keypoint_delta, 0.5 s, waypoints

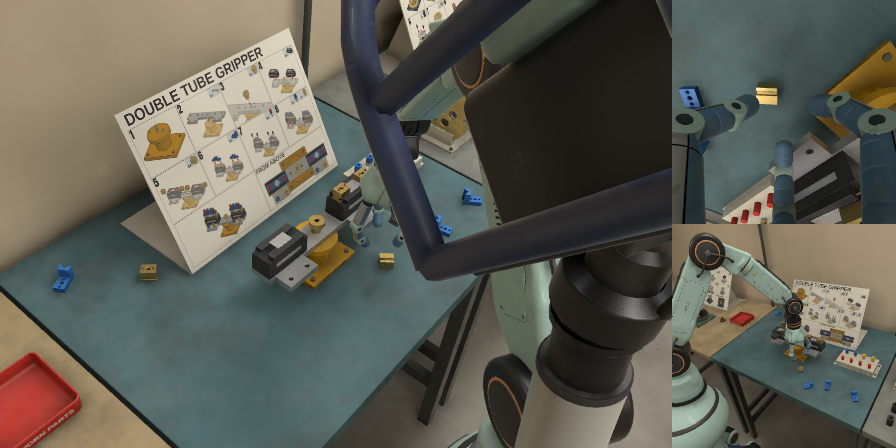R 144 802 829, 0 100 -1, -90 1 44, 47, tips 0 -32 147, 27 16 147, -27 16 147. Base. Camera 889, 6 69 72, 100 -8 0

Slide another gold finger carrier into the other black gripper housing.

R521524508483501484517500517t500500500i499500500m501500500 B500500500
